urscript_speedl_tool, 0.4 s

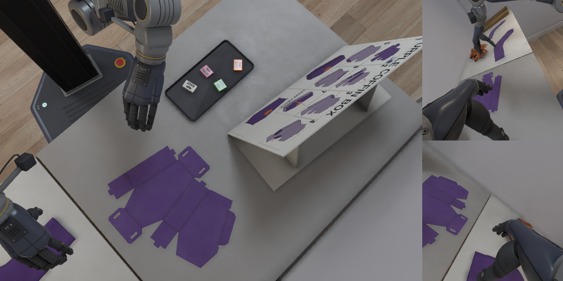R -343 793 7, 0 100 0, 63 0 -77, 96, tips 15 -9 124, 21 103 125, 4 103 125, -12 103 122, -28 102 103. L -156 770 300, 0 100 0, 38 1 93, 96, tips 15 12 123, 21 -106 124, 4 -106 125, -13 -107 122, -28 -104 102. Base. Camera 916, 0 97 26, 100 0 0

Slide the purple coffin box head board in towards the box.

speedl(in_tool([0.180, 0.114, 0.139, -0.02, 0.00, -0.12]), a=5) # right
rq_move(0) # right
set_thumb([0.000, 0.000, 0.000]) # right
set_index([0.000, 0.000, 0.000]) # right
set_middle([0.000, 0.000, 0.000]) # right
set_ring([0.000, 0.000, 0.000]) # right
set_little([0.000, 0.000, 0.000]) # right
speedl(in_tool([-0.001, 0.001, 0.001, 0.00, 0.00, 0.00]), a=5) # left
rq_move(0) # left
set_thumb([0.000, 0.000, 0.000]) # left
set_index([0.000, 0.000, 0.000]) # left
set_middle([0.000, 0.000, 0.000]) # left
set_ring([0.000, 0.000, 0.000]) # left
set_little([0.000, 0.000, 0.000]) # left
set_base([0.000, 0.000, 0.000])
